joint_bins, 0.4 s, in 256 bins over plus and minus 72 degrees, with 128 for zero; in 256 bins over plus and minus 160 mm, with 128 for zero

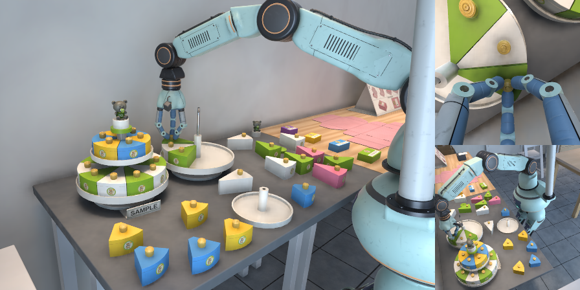R joints -20 55 52 -3 66 3, 612 228 112, -1 0 -100, 95 31 -1, 12, tips 0 -14 146, 12 7 146, -12 7 146. Torso joints 273. Base. Camera -232 819 455, 68 -65 -34, -67 -74 5

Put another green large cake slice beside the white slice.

128 129 128 128 127 128 34 128 119 130 137 133 131 119 133 131 128 128 128 128
